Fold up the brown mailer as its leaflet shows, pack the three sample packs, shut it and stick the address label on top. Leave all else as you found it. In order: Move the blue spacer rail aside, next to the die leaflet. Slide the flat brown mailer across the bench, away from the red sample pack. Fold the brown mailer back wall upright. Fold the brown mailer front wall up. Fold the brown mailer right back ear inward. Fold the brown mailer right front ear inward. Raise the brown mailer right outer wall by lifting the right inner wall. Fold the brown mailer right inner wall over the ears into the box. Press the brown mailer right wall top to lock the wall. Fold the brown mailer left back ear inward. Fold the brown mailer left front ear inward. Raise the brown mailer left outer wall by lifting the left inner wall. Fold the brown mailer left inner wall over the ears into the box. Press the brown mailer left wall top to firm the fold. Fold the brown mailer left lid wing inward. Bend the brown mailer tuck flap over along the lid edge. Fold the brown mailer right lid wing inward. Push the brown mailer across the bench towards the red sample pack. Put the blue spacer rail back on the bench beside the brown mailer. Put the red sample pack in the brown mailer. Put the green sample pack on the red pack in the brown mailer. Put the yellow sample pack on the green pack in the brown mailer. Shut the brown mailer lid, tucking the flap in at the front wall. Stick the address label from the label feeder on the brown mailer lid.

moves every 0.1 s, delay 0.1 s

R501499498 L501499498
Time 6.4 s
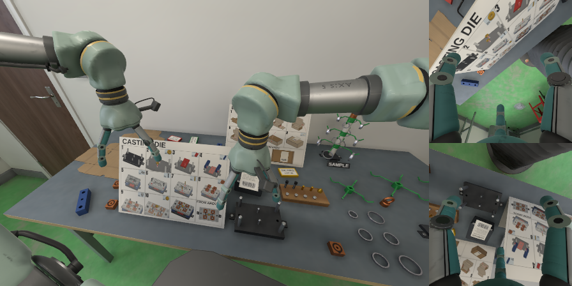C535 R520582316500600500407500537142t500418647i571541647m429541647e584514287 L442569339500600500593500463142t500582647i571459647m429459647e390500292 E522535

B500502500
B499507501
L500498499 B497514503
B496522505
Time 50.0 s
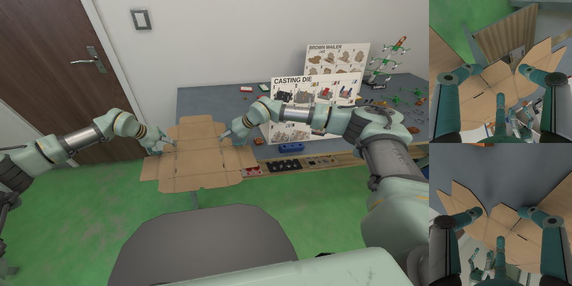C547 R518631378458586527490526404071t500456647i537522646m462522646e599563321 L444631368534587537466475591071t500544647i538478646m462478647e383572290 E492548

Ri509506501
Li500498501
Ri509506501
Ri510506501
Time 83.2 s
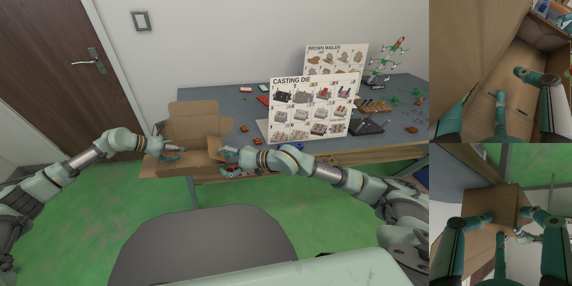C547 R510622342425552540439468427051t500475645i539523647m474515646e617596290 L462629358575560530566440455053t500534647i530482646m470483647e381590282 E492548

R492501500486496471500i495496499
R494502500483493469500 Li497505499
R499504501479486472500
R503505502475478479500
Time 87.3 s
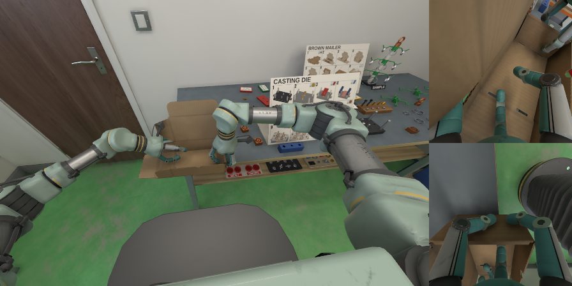C547 R511630346500600500458500409025t500483644i518510642m480514645e579566330 L462629358575559530566440455052t500534647i530483647m470483647e381590281 E492548

R500493500t500521490i489494494m526483485
R500499500i489494494m527482484 Li497504499
R499505500 Lm470462496
R499508500t500517490i495498498
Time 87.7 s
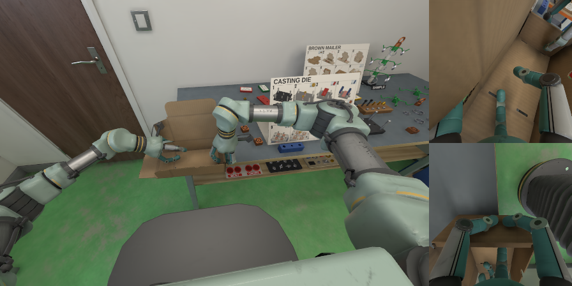C547 R511629345500600500458500409014t500487644i511505638m485514644e579565330 L462629358576558530565439455052t500534647i530483647m471484647e381591280 E492548

R499507500t500519490i494498498m520484486 Li497503499
R498505500
hold
R498501499 Li498503499m471463495
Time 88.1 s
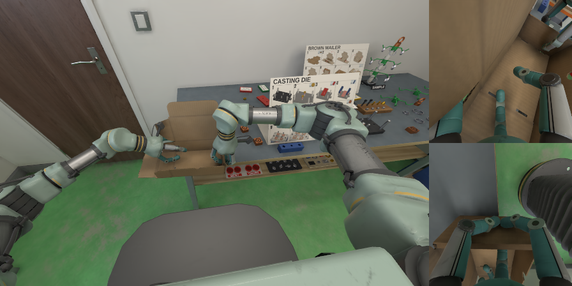C547 R511631346500600500458500409007t500490644i509503638m490511643e579566330 L462629358575559530566440455052t500534647i530483647m470483647e381590281 E492548

hold
hold
R498502499 Li498502499
R498504499
R498506499
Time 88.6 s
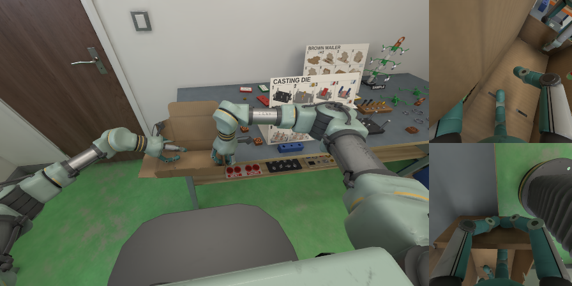C547 R511632346500600500458500409006t500491644i508503638m490512643e579567330 L462629358575560529566440454053t500534647i530483647m471482647e381590281 E492548

R498507499
R497508499 Lm471464496
R497510499
hold
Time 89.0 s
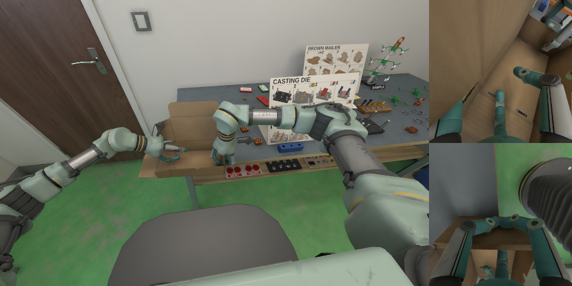C547 R511632346500600501458500409006t500491643i508503637m490512643e579567330 L462629358575560529566440454053t500534647i530482647m471482647e381590282 E492548

Lm470465496
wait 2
R498508498t500514492i497500500m519485488
Rt500503498i503504504m508491496
R498507498t500489502i510508508m495499502 Lm470466496
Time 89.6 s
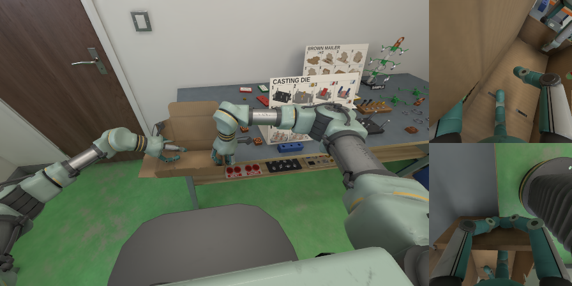C547 R511632347499600501457500410006t500492643i508503637m490512643e579567330 L462629358575560529566440454053t500534647i530482647m471482647e381590282 E492548

R498504498t500485503i512509508m491502503
R498494499t500484503i511508506m489502503
R499479501t500489503i506504503m491501503
R500469500t500496501i502501501m496499501
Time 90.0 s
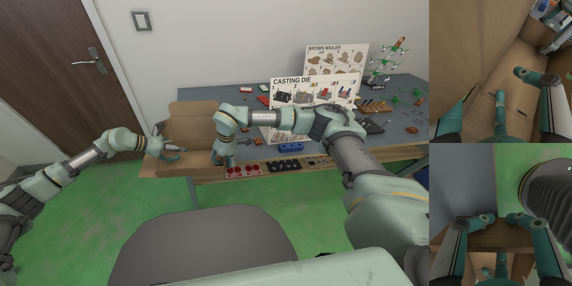C547 R511633345500600500458500409028t500478646i519511646m483513646e579568330 L463629358575560529566440454053t500534647i530483647m470483647e382590282 E492548

R500466500t500501500
R498466503
R494468506t500502500m501500500
R488478511
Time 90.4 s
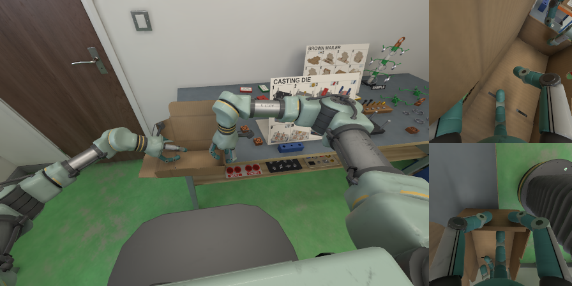C547 R511622346500600500458500409034t500475647i521512647m479512647e579561331 L463629358575560529566440454053t500534647i530483647m470483647e381590281 E492548

R484489513t500501500
R487501511
R492507506 Lm470466496
R497511502
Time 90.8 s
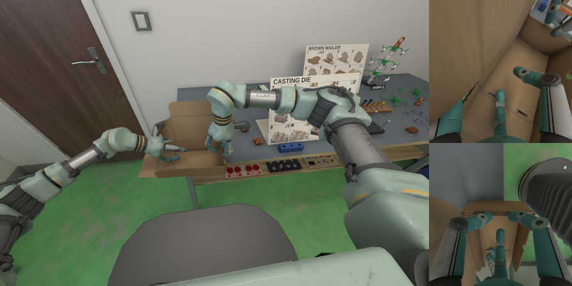C547 R507617349500600500459500409032t500476647i521512647m479512647e574557332 L463629358575560529566440454053t500534647i530483647m470483647e382590281 E492548

R499512501
R500512501
hold
Ri499499501
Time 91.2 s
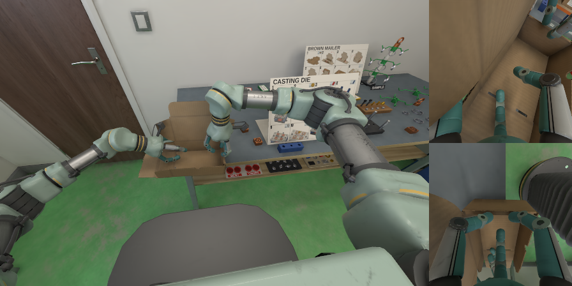C547 R506618350500600500458500409032t500477646i521513646m479512647e573558333 L462629359575560530566440454053t500534647i530482647m471482647e381590282 E492548

R500511500t500499501
Lm470467496
Ri499498501
R500503500 L499515498
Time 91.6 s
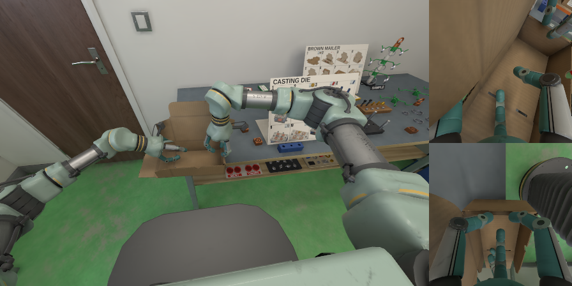C547 R506618351500600500458501409032t500477646i521513646m479512647e573558333 L462629359575560530566440454053t500534647i530482647m470482647e382590282 E492548

R500488500t500498501i499498502 L499513498
R496480503500500501500 L499511498
R488477509502500501500 L499509498
R480490509504500501500t500501500i500500499 L499507498
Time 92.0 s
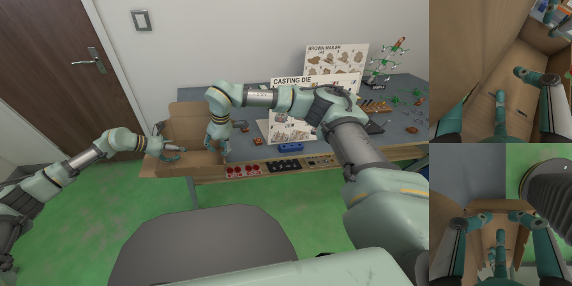C547 R506616350500600500458500409032t500475647i521511648m479512647e573556332 L463629358575560529566440454053t500534647i530483646m470482647e381590281 E492548

R475507507504500501500i500501499 L498505498m471468496
R477524504504500500500 L498505498
R485535502502500500500 L498505498m472470496
R493541501 Li500503499m473471496
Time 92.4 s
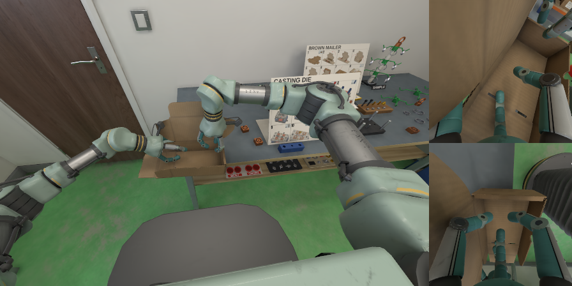C547 R499616353500600504458503409032t500476647i520512647m479512647e567556333 L463628357576558530565439454054t500534647i529482646m468480647e382590280 E492548

R498544500 Li501504499m474472497
R500539500 Lm475473497
R500529500t500499500
R500520501499500500500 Li501505500m476474498
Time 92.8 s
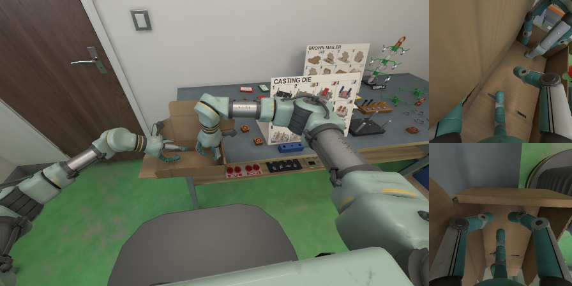C547 R497630353500600505458504409031t500477647i521512647m479512647e565565332 L463628357576558530564439454056t500534647i529481646m467479647e381590280 E492548

R501515501 Lm476475498
R501512501498500500500 L498504498m477476498
Rt500498500 L498501499i500506500m478476498
L499497500m478478498
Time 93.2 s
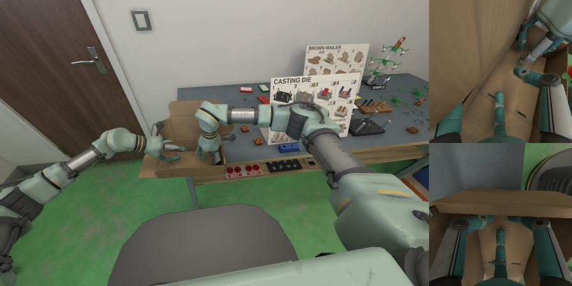C547 R497635353500600504458504409031t500477647i521512646m479512647e564568332 L463628358576557530564439454057t500534647i531481647m467478648e381590280 E492548

L499494501m480480498
L500494500m482483499
L500496500m486486499
Ri500502502m499501501 Li498504499m491489499
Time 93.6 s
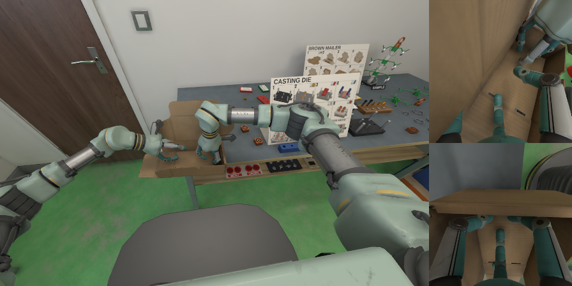C547 R497635353500600504458503409031t500476647i521511645m480511646e564568332 L462626358576558530564439454063t500534647i532483647m461470648e381589281 E492548

Rt500498500 Lm494491500
Lm496494500
Li497503499m498496500
Ri500503503 Lm500498500
Lm502500500
R502509501m499502501 Lm504501500
R502511501 Lm506503500
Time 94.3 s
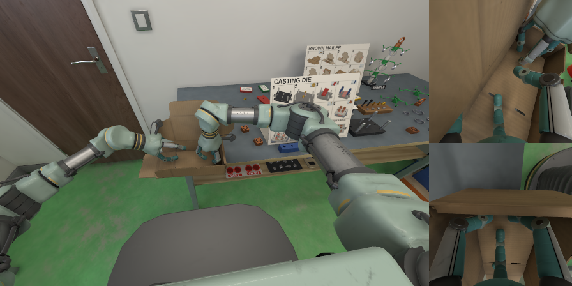C547 R497635353500600503458503409031t500476646i521511646m480511646e564568332 L462626358576558530564439453063t500534647i532484647m461471648e381589280 E492548

R502512501 Li496502498m506508499
Ri500504503 Lm505510499
Lm504508499
Rm498502502 Li496502499m503505499
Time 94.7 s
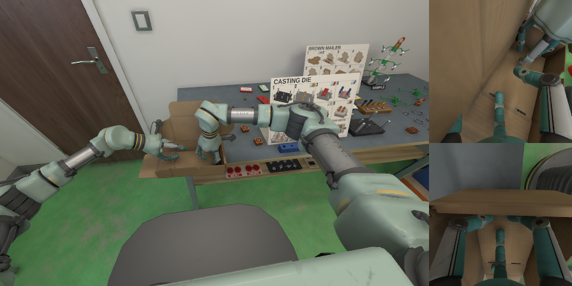C547 R497635353500600503458503409031t500476646i521511646m479511646e564568333 L462626358576558530565440453056t500534647i531483646m468479647e381589281 E492548

Ri500505504m498503502
Li496501499
R502513502t500497501 L500498500i495501499
R502514502 L490496501
Ri501506504 L478494502
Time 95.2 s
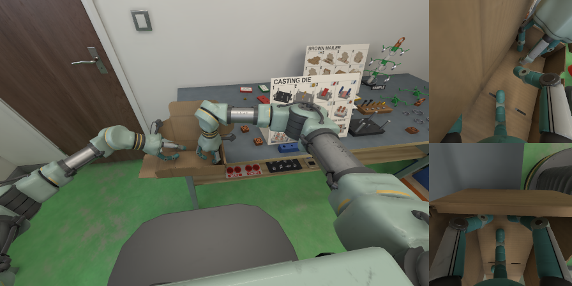C547 R497635353500600503458503409031t500476647i521511646m479511646e564568333 L462626358576558530565440453054t500534647i531482646m470482646e381589281 E492548

L465494502
Rt500498500 L458495501499499501500
Ri501506503 L457494499493493500500
L460491497487486498500i499501500
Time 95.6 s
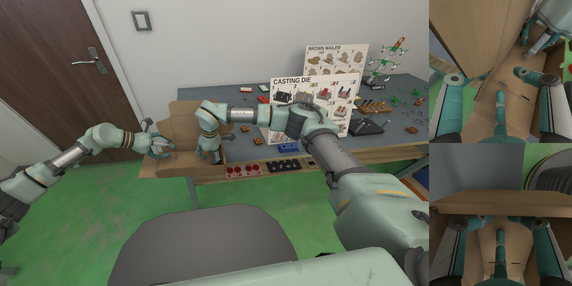C547 R496635354500600503458502409032t500475647i520512646m479512647e563568333 L451624359575559530565440454052t500534647i528483646m470482646e378587278 E492548

L464487498478477496500
L469486498472471494500i502499501
Rt500499500 L476489500467465492500i503499501
Ri501506504m497503502 L482494500465461490500i503499501
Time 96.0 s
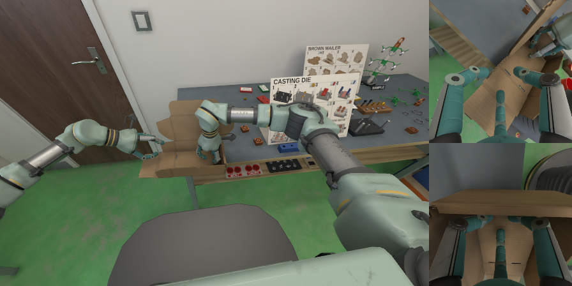C547 R497635354500600503458502409032t500476647i521512646m480512647e564568333 L439620358570563534570429488052t500534647i528484646m470482646e372582274 E492548

L488498500465459488500
L489500500465458488500
L490501500465458487500
L489500501464458487500
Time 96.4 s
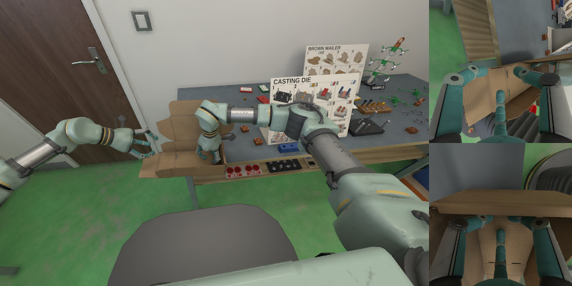C547 R497635354500600503458502409032t500476647i521512646m480512647e564568333 L433620358561570538552429548053t500534647i530483647m470482646e370578272 E492548

L489500501464458487500
L490501501465458487500
L491506503467456486500
Rm497502502 L492510505469453485500
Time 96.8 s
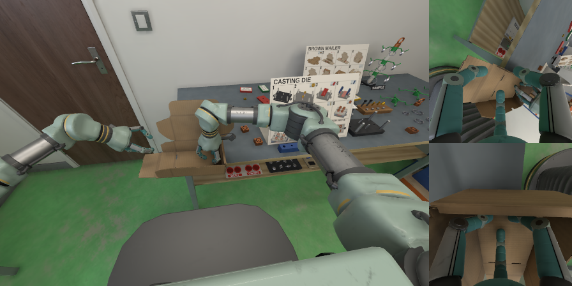C547 R497635354500600503458502409032t500476647i521512646m480512647e564568333 L429621358554576536508453588053t500534647i530483647m470482646e369576273 E492548

L493513506470451484500
Ri501507504 L496514506470450484500
L498513506471450484500
Rm496502502 L501512506471451484500
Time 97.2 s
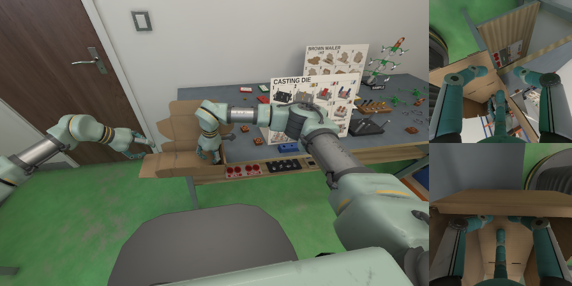C547 R497635354500600503458502409032t500476647i521512646m480512647e564568333 L427625360548580537451489587053t500534647i530483647m470482646e371577274 E492548

Ri502507504 L506510506473453485500
L512508506476458487500
L523508502483472491500
L531508496491487496500
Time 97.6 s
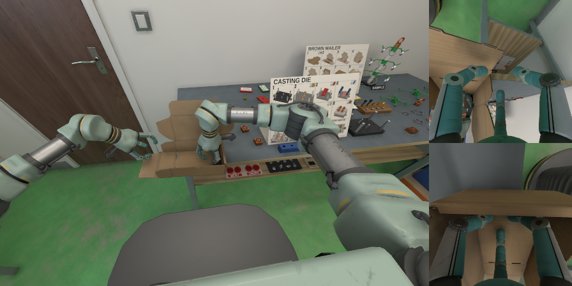C547 R497635354500600503458502409032t500476647i521512646m480512647e564568333 L429629362542583536415522549053t500534647i530483647m470482646e374580277 E492548

Rm496502501 L529506487497503499500
L522503479499514500500
L521500475499518500500
L526499475499517500500
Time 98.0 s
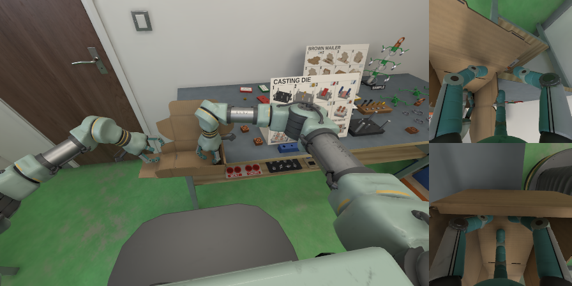C547 R496635354500600503458502409032t500476647i520512646m479512646e563568333 L437631357544584530417526549053t500534647i530483647m469484646e376582279 E492548

L534499481
L538500487500503500500m501498501
Ri503507504 L538501495500493500500
Rm496501502 L536501501500486500500m500497501
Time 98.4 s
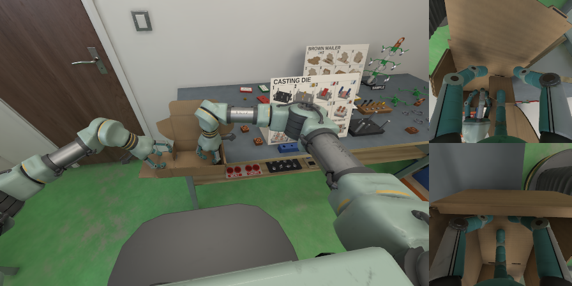C547 R497635354500600503458502409032t500476647i520512646m479512646e563568333 L448630350547584525423526558053t500534647i530483647m470484647e377583280 E492548

L532500507500480500500
L528499510500478500500
L522499513501480500500m499499500
L516500514501484500500e515504514
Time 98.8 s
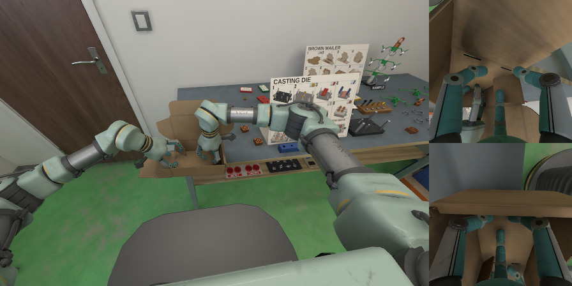C547 R496635354500600503458502409032t500476647i520512646m479512646e563568333 L458631353541584535412526539053t500534647i530483647m471482647e382587285 E492548

Ri504507504 L509500511
Lm498499500
hold
Lm497500500
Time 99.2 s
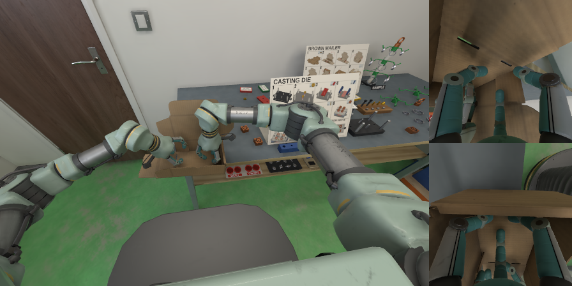C547 R496635354500600503458502409032t500476647i520512646m479512646e563568333 L461631356537584540408526530053t500534647i530483647m471482647e386588288 E492548

hold
hold
hold
L500500501
L500501502m498501500
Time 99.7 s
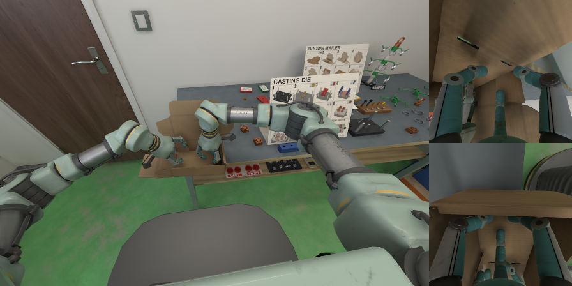C547 R496635354500600503458502409032t500476647i521512646m479512646e563568333 L461631356537584540408526530053t500534647i530483647m470482647e386588288 E492548

Ri505507505m496500502
hold
hold
L493493493497506502500
L487484485495513505500
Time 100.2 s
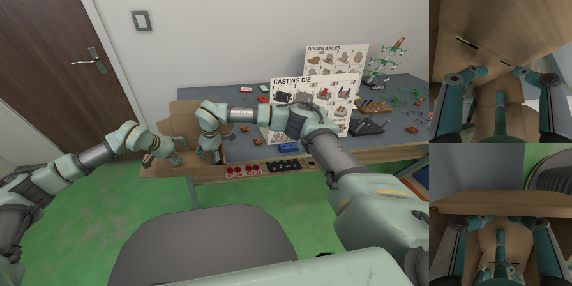C547 R496635354500600503458502409032t500476647i520512646m479512647e563568333 L461631356537584540408526530053t500534647i530483647m470482646e386588288 E492548

L482475482495521508500m498501500
Rt500498501 L482471483496527511500
L482469487497532512500
L485470487497534513500m501500500
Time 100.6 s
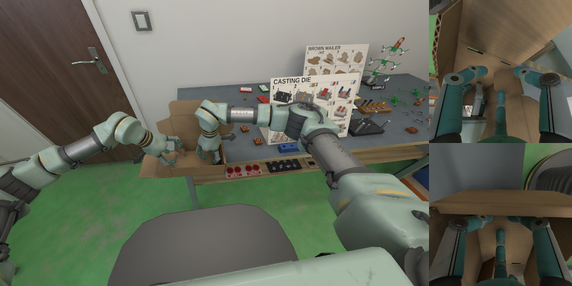C547 R496635354500600502458502409032t500476647i520512646m479512647e563568333 L456625351537589529414520547054t500534647i530483647m468483646e382579288 E492548

Rt500499500i506508504 L489477475498535513500m502499500
L493486460499536514500
L496492448500537514500
Rt500500499 L497494444501538514500
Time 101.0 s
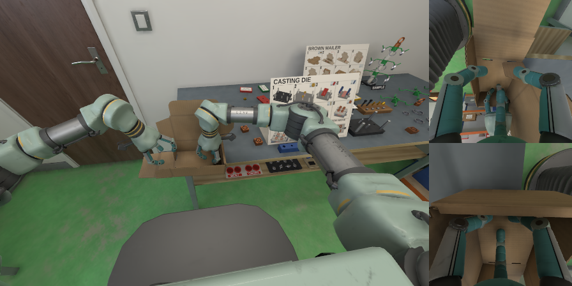C547 R496635354500600503458502409032t500475647i521512646m480512647e563568333 L451617342531594513437510577053t500534647i530483647m469482646e380567290 E492548

L496494445501537514500
L496498448501536514500
Rm495500502 L498513456500527511500
Rt500498501i506508505 L499530467500517507500
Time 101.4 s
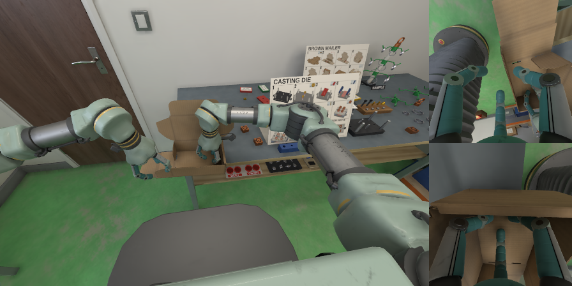C547 R496635354500600503458502409031t500477646i521512646m480512647e564568333 L450615323518598504474501597053t500534647i530483647m470482646e377559289 E492548

L499541483
L498541499
Rm495499502 L496527516
L496512528
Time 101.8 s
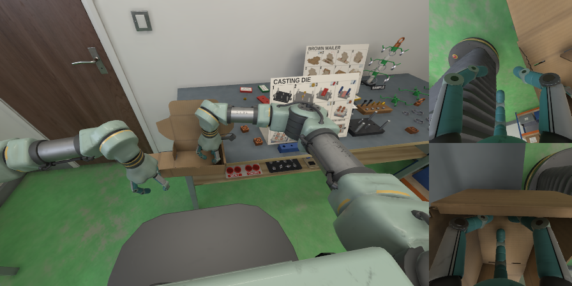C547 R496635354500600503458502409032t500476647i521512646m480512647e563568333 L449626316513599502489500599053t500534647i530483647m470482646e377564288 E492548

Rt500498500 L500501535
L507498537t500501500
Rm494499501 L516498534
L523499529500501500500t500502500
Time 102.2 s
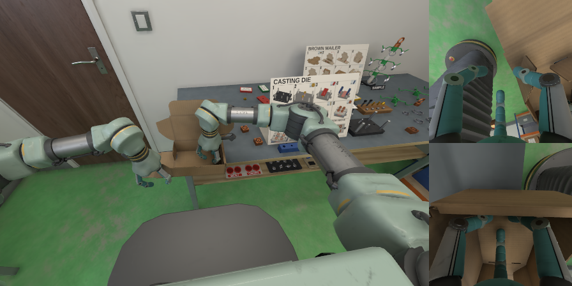C547 R496635354500600503458502409032t500476647i521512646m480512647e564568333 L449629325513599502489500599053t500534646i530483647m470482646e380565291 E492548

L529500521500504500500
L532500513501506500500
Rt500499500 L533500504500497500500
L532499499498486500500
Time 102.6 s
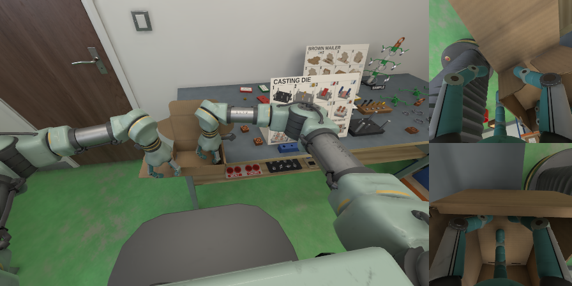C547 R496635354500600503458502409032t500476647i520512646m478512646e563568333 L457629333513599501492500600054t500535646i530483647m470481646e389565299 E492548

Rm496500502 L529499495497475500500t500501501m499502501
L526499494496471500500
Ri507509505 L522499493496471500500m499503500
L519499494496472499500t500499500
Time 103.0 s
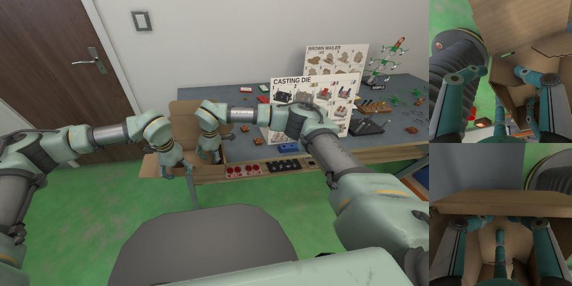C547 R496635354500600503458502409032t500476646i521512646m478512647e563568333 L467629332512599501471502596055t500537647i530483647m470481647e396568304 E492548

L516499494497474499500
Rm497501502 L513499495497477499500m498502500
L509499497498484500500t500498499m497502500
Ri507509505 L505499499499491500500t500497499m496502500
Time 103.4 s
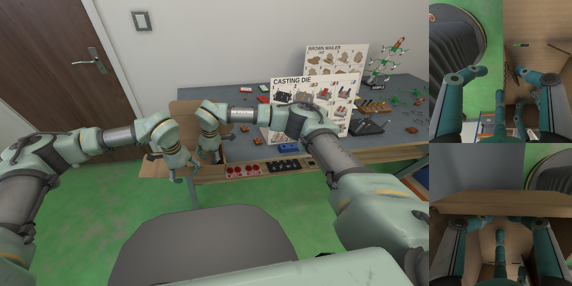C547 R496635354500600503458502409032t500476646i521512646m478512647e563568333 L473629330513599501443506582054t500537647i530483647m472482646e399572305 E492548

Rt500498501
hold
Ri507509505 Lm495502501
Lt500498500m494502501
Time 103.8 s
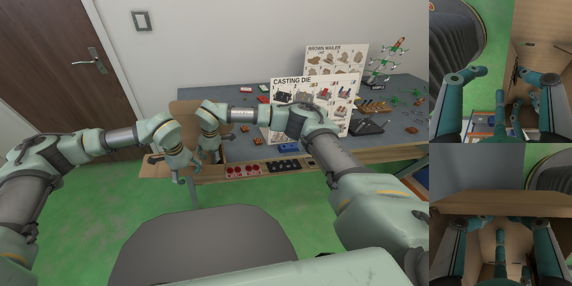C547 R496635354500600503458502409033t500476647i521512646m479512647e563568333 L474629329513599502437507577053t500536647i530483647m472482646e400573306 E492548

Rt500499500m497501501 L498496502500503500500
L496490503501508500500t500498499
L493482505501513500500t500498499m495502500
L490476505502516501500m496502500
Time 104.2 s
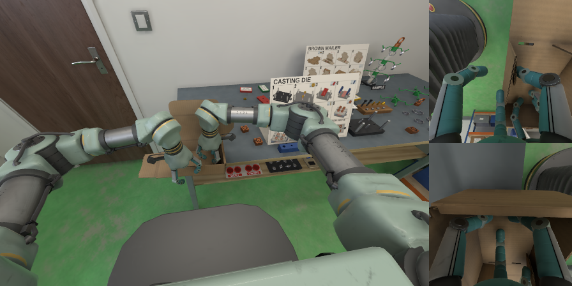C547 R496635354500600503458502409033t500476647i521512646m479512647e563568333 L473628329513599501440507579053t500535647i530483647m469483647e400572306 E492548

Rm498501501 L487470504502516501500
Rt500499499i508508505 L485465503502515500500
L480468501503514496500m500503499
L472479499505514489500t500501501m503500500
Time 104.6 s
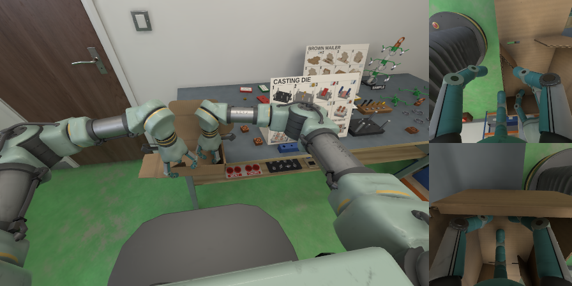C547 R496635354500600503458502409032t500476647i521512646m479512647e563568333 L470618331513599502455504589055t500533646i530483647m466484647e397563305 E492548

L464490497507514483500m504498500
Rt500497501 L459496497509514479500
L457498496509514477500t500501500
Rt500497501m499501501 L457499496509514477500
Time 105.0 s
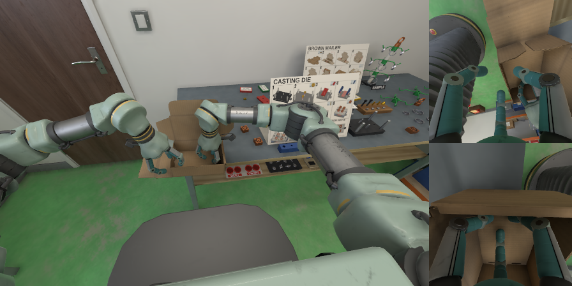C547 R496635354500600503458502409031t500477646i521512646m479512647e563568333 L461613330526597504469504595054t500534647i530483647m468483647e382564293 E492548

Rt500497501 L462503496511515479500
L469509496516517481500
L476515495521519482500
L479519494524519483500
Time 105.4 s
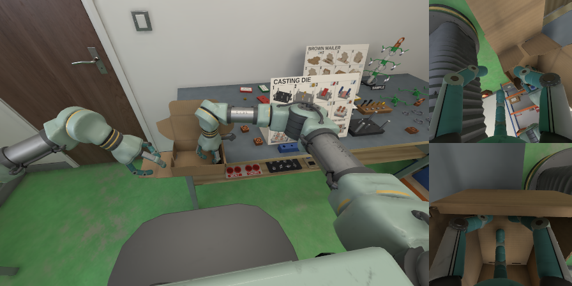C547 R497635354500600503458502409032t500476647i521512646m479512647e564568333 L448613329551586508486498599054t500535647i530483647m469482647e368570273 E492548

Ri508509505 L480521493525519483500
L479522494525519484500
L478527492521516487500
L478535487514510491500
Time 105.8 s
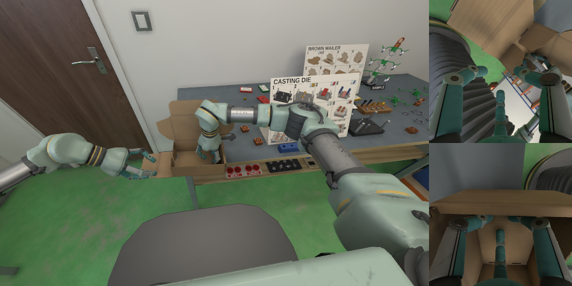C547 R497635354500600503458502409033t500476647i521512646m479512647e564568333 L441620327572568516507469595054t500535647i530483647m469482647e363576257 E492548

L482541487507505496500
Rm499501501 L488543494
L493534507
Rt500499499 L496520521
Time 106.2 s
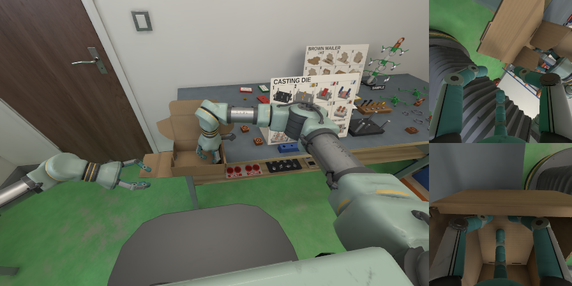C547 R497635354500600503458502409033t500476647i521512646m479512647e564568333 L434632323578560518513457589054t500535647i530483647m469482647e362581250 E492548

L498506532
Rm500502501 L498498538
L499491533
Rt500497501 L501484520
